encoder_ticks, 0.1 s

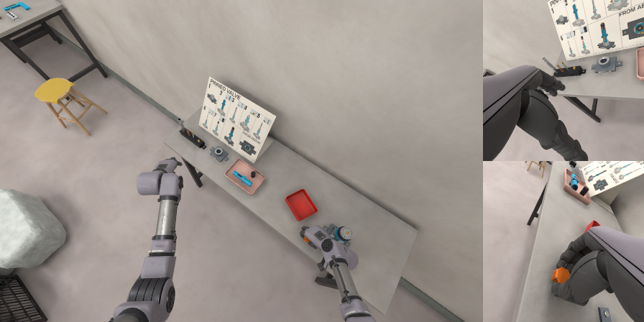R joints -10 12 69 52 -34 -62, 321 -307 17, 0 0 -100, 87 50 0, 22, tips 15 28 124, 22 65 125, 5 65 125, -12 43 55, -28 41 51. L joints 15 -1 76 -1 -54 0, 571 262 217, 0 0 -100, -100 0 0, 96, tips 15 12 123, 26 -105 124, 5 -106 125, -16 -106 122, -40 -102 103. Torso joints 741. Base. Camera 223 -2 1034, 45 -2 -89, -4 -100 0
1935,2186,2834,2639,1661,1342,22,15,28,124,22,65,125,5,65,125,-12,43,55,-28,41,51,2216,2035,2911,2034,1437,2052,96,15,12,123,26,-105,124,5,-106,125,-16,-106,122,-40,-102,103,741,0,0,2048

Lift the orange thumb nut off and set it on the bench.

1935,2187,2832,2645,1659,1332,23,15,27,124,22,66,125,5,66,125,-12,44,55,-28,41,51,2216,2035,2912,2034,1437,2052,96,15,12,123,26,-105,124,5,-106,125,-16,-106,122,-40,-102,103,741,0,0,2048
